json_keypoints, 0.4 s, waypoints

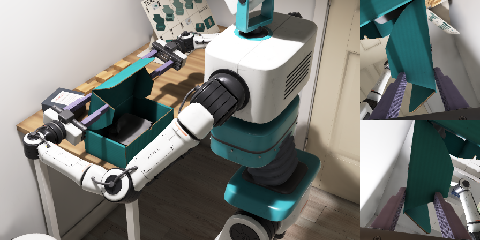R 497 -82 216, 2 100 0, -96 2 -29, 54. L 502 164 216, -1 -100 0, 96 -1 29, 54. Base. Camera -460 1179 1106, 45 -69 -57, -84 -54 0
{"right": {"points": [494.8, -202.0, 216.2, 533.1, -82.9, 226.9, 461.8, -81.3, 205.4]}, "left": {"points": [503.6, 283.6, 216.0, 537.3, 163.1, 226.7, 466.5, 164.1, 205.4]}, "base": [0.0, 0.0, 0.000]}

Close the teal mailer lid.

{"right": {"points": [482.5, -201.4, 208.0, 518.0, -81.9, 222.7, 450.7, -80.9, 193.7]}, "left": {"points": [489.9, 282.7, 207.8, 521.8, 162.2, 222.0, 454.7, 163.2, 193.3]}, "base": [-0.3, 0.0, 0.000]}
